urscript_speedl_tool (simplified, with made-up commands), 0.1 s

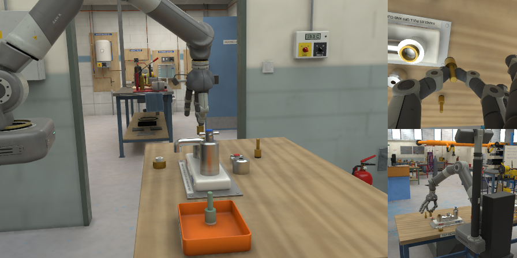R 18 190 1201, -2 99 11, -20 -11 97, 4, tips 0 -15 175, 30 98 175, 0 12 178, -30 97 175. Camera 349, 0 19 98, 100 3 0

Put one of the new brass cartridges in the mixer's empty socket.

speedl(in_tool([0.044, -0.178, -0.113, -0.02, 0.10, -0.29]), a=5)
rq_move(255)
set_thumb([0.000, 0.000, 0.000])
set_index([0.000, -0.030, 0.012])
set_middle([0.000, 0.000, 0.000])
set_ring([0.000, -0.025, 0.011])
